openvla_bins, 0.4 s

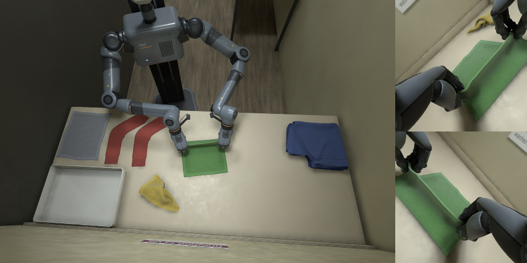R -77 84 1192, 2 31 95, 34 89 -30, 0, tips 17 43 123, 24 57 125, 6 56 125, -13 50 121. L 136 64 1195, 5 31 95, 15 -94 30, 0, tips 18 -41 122, 24 -56 123, 6 -51 125, -13 -49 121. Base. Camera 1196, -4 -39 -92

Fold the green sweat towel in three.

130 151 134 148 121 130 0 128 128 128 128 128 128 128 128 128 128 128 128 129 149 135 148 132 126 0 128 128 128 128 128 128 128 128 128 128 128 128 128 128 128
